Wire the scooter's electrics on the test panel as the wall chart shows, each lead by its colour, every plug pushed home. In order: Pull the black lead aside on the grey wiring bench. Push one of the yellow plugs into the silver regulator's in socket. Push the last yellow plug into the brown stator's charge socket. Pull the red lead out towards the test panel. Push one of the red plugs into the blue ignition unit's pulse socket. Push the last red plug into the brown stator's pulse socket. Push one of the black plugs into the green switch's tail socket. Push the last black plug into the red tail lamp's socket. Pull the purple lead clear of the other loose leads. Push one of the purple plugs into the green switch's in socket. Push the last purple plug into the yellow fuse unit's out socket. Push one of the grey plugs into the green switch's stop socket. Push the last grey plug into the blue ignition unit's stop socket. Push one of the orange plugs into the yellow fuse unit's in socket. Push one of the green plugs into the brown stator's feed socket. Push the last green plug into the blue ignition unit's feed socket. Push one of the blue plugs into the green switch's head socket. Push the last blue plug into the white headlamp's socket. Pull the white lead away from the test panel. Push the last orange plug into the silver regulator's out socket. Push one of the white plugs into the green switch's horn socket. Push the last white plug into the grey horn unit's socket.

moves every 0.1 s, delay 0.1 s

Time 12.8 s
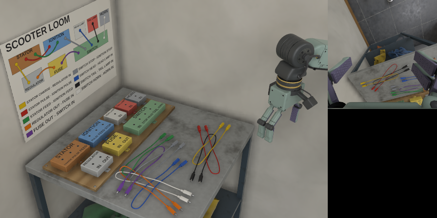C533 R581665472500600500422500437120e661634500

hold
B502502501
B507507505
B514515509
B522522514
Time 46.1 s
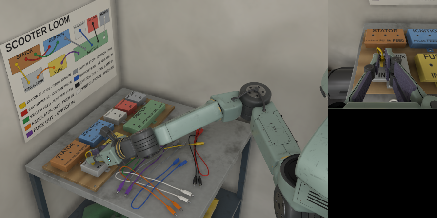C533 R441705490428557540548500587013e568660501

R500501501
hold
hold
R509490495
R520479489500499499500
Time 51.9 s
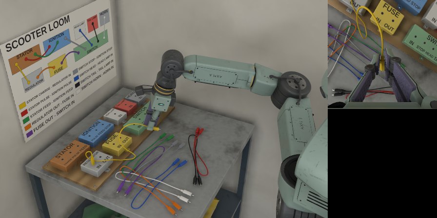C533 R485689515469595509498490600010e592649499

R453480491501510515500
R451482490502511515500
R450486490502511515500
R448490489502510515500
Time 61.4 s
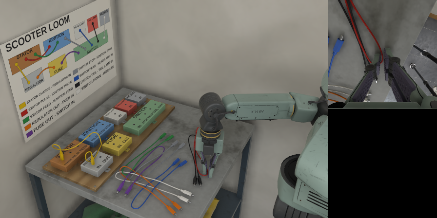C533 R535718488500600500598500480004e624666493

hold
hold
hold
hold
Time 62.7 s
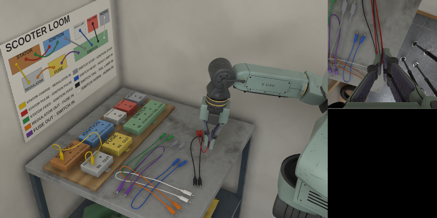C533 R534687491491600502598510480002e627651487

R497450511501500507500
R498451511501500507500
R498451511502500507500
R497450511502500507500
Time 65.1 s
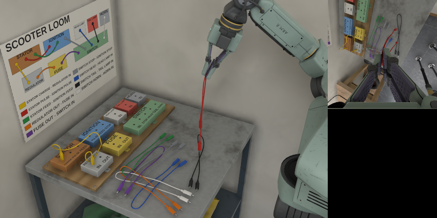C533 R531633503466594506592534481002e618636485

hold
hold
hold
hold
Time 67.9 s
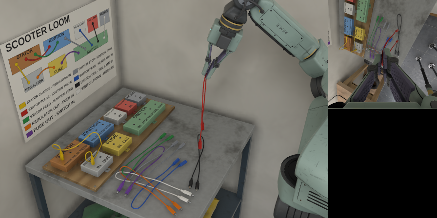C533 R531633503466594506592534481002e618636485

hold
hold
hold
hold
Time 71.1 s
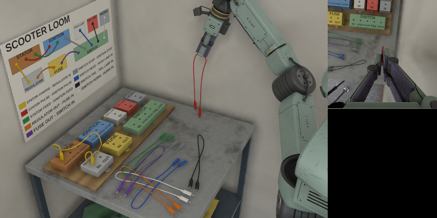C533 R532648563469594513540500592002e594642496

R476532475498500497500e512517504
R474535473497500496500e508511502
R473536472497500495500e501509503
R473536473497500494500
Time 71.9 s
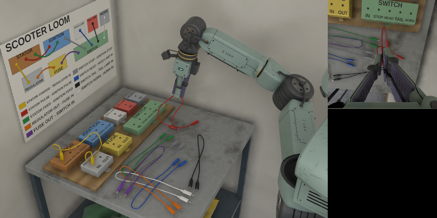C533 R510678541483598507539500592002e596652499

R474535474497500494500
R473535474497500494500
R473535474497500494500
R473535473497500494500
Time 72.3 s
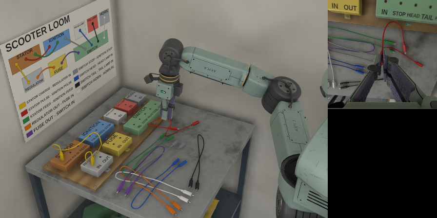C533 R498693529493600503539500592002e588655501

R475534474498500495500
R477532476498500497500
R480529479499500498500
R484525484
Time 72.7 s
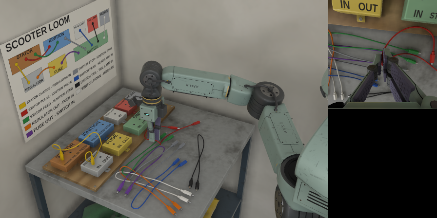C533 R488708518500600500539500592002e577660502

R488520488
R495510494
hold
hold
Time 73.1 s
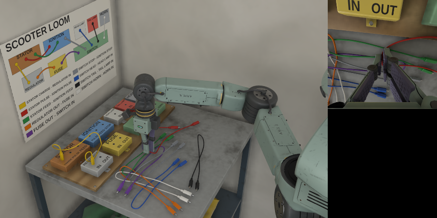C533 R484715513500600500539500592002e573664502

hold
hold
R500500500500500500518
hold
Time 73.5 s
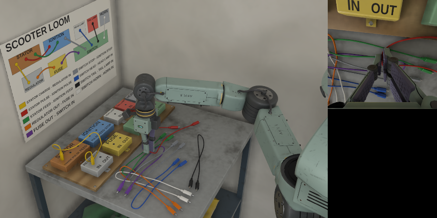C533 R484715513500600500539500592002e573664502

hold
hold
hold
hold
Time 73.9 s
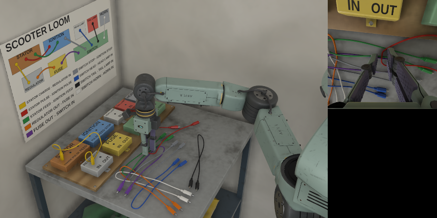C533 R484715513500600500539500592020e573664502

R500499501
R502486503
R504471505
R504475503
R502489501
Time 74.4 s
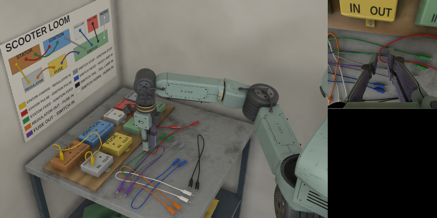C533 R485709515500600500539500592020e573661502

hold
hold
R506498511500496502497
R514496524500492504500
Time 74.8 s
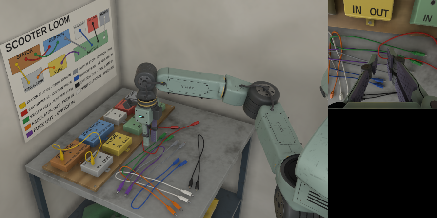C533 R485706515500600500539500592020e573659502

R520495533501489506500
R521495536502487507500
R522495537502486507500
R522495537501485507500
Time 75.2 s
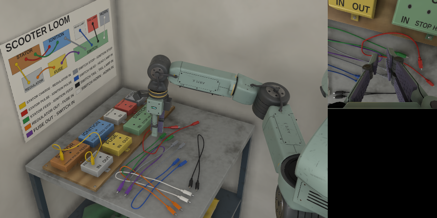C533 R492704528492600501524501597017e582661502

R522498537501485507500
R521501536501486507500
R518507531502489506500
R514514524502492504500
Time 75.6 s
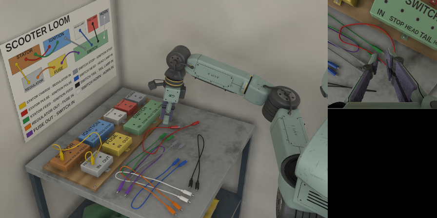C533 R502703544481598499502502600017e590665503

R508517513
R503516506500499500500
R500509501
R500503500
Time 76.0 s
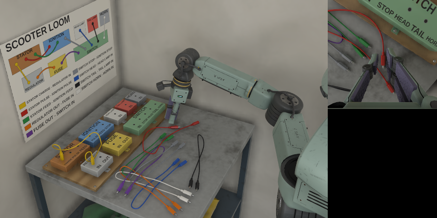C533 R506709551478597498495501600017e593669503

hold
hold
R499504500501500493500
R497508500501500486500
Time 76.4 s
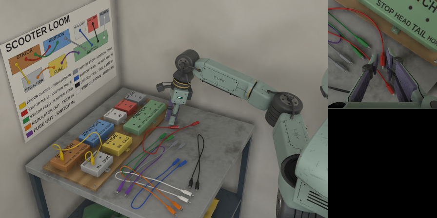C533 R506710551479598499495500600017e593670503

R496509500501500483500
R497509501501500484500
R498509501501500490500
R500511500
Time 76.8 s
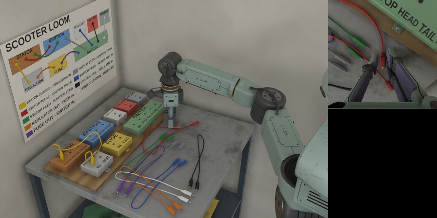C533 R504714551502600500494500600017e580666503

R501510500
R500506500
hold
hold
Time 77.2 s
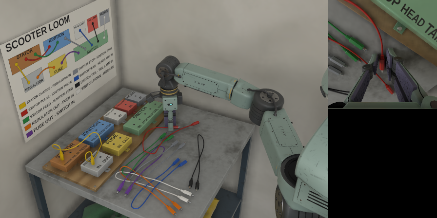C533 R505717551503600500495500600017e579667503

hold
R500501500500500500483
hold
hold
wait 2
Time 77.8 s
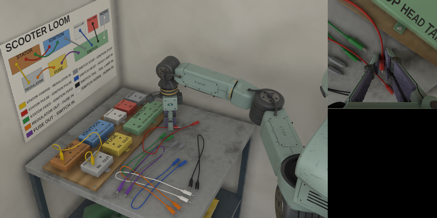C533 R505718551503600501495500600011e579667503

hold
hold
hold
R493485498500501502500
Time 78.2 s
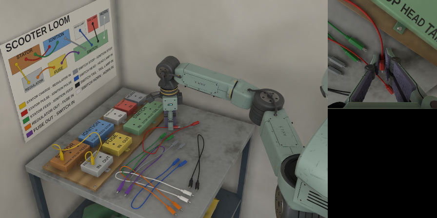C533 R505718551503600501495500600010e579667503

R486469497501503504500
R479459495502505508500
R473456494503507512500
R468455493504507515500
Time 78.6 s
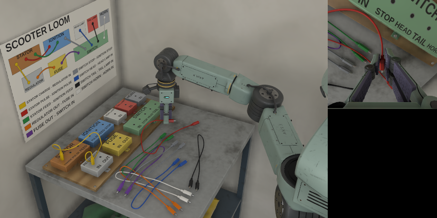C533 R499706550497600502499498600010e577662502

R465457492504508516500
R462462491504508517500e498495499
R458467490504508517500
R456476490504509517500
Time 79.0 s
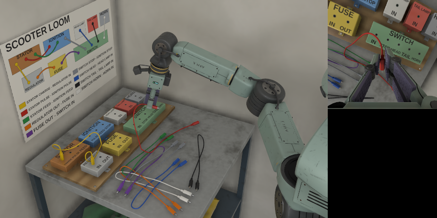C533 R484688546474596509512494599010e576657501

R455483488504509517500
R455490488504508517500
R455494488504508517500
R453497487504509518500
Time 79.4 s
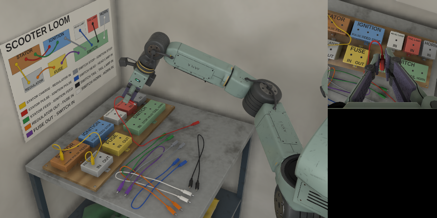C533 R465680541453586519526493596010e573658501

R451498486505509518500
R449500485505509518500
R451504485504508516500
R457519487504507514500
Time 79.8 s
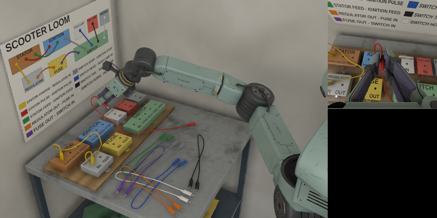C533 R443678535436570531541496591010e568661501

R467534490503506512500
R480541494502503508500
R492541497
R499535500
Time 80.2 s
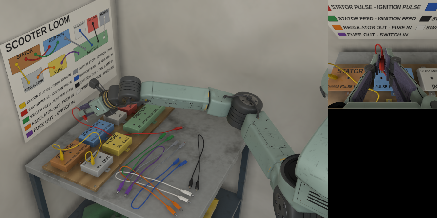C533 R428690530428558539549500587010e561670501

R500526500
R500513500
hold
hold
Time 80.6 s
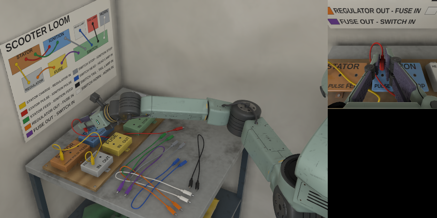C533 R428701530428557540548500588010e562676502

hold
R501503500
R503506500
R504507499
R503506498
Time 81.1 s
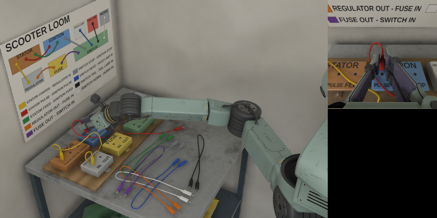C533 R429702530428557540548500587010e563677502

R503505498
R504507498
R505507497
R507506496
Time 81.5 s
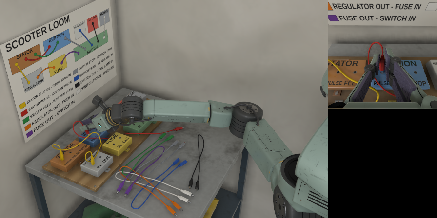C533 R429703529427555540548500588010e564678502

R508506496
R508506495
R508506495
R507505496
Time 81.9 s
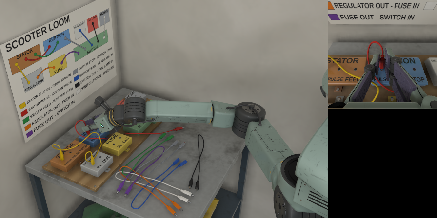C533 R432703528427555540548500588011e566678503

R503506498
R500507501
R499509501
R499513501
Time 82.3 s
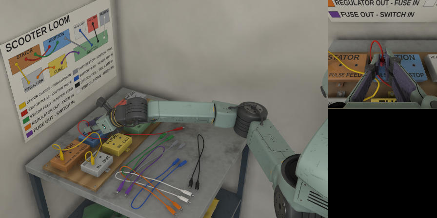C533 R433703527428556540548500588009e567678503

R499515501
R499516501
R499514501
R499515501
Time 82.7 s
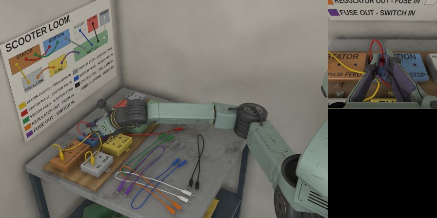C533 R433704527427556540548500588009e567679503

hold
hold
hold
R500508501
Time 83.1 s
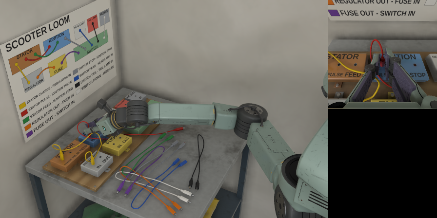C533 R433705527427555540548500588009e567680503

R500502501499500497510
R500500500499500498508
hold
hold
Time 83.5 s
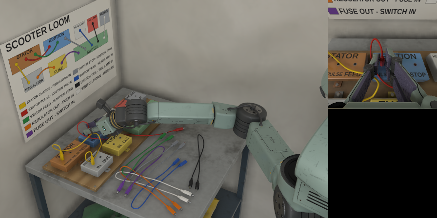C533 R433705527428557540548500588016e567679503

hold
hold
R509489495
R519477490500500498500
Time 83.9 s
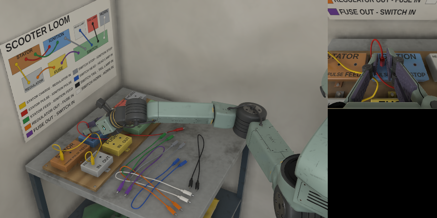C533 R433704527428557539548500588017e567679503

R523465488499496493500
R524461489499491488500
R528463493498489486500
R532470500498489485500
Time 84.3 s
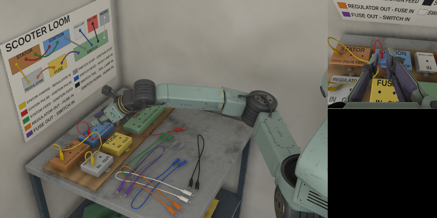C533 R443689523432565534541495591017e573668503

R537479507498488485500
R538489511498488485500
R539494514498489485500
R538497514498489485500
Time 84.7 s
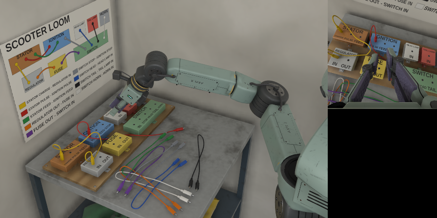C533 R459681526444580522523490597017e579659502

R538501515498489485500
R536504515498489485500
R536507515498489485500
R536510515499489485500
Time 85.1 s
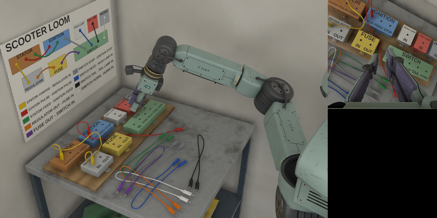C533 R476682533460591511504489599017e582656501

R535514514499489485500
R535518514498489485500
R534521514498489485500
R534524514499489485500
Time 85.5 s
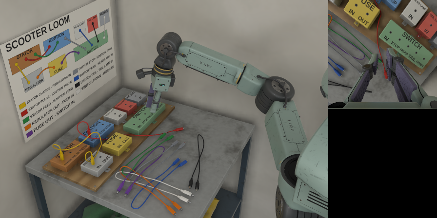C533 R491688539479598504486492599017e583655501

R533528513499489485500
R533531513499490486500
R526532510499493489500
R519531507500495493500
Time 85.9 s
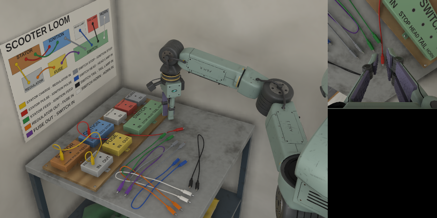C533 R505701545499600501470498595017e583657502

R511526504
R505520502
R501511500
R500504500
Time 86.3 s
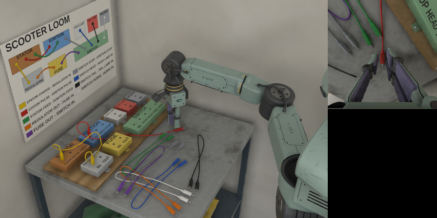C533 R509711546503600501466500594017e586662502

hold
hold
R500506500
R500511501500501500500
R500512501
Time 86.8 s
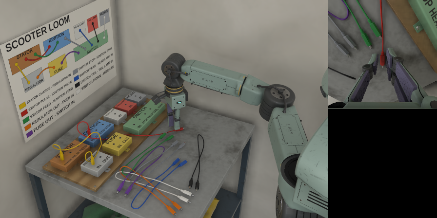C533 R509713546503600501467500594017e586663503

R500510500
R500508500
R500505500
R500503500
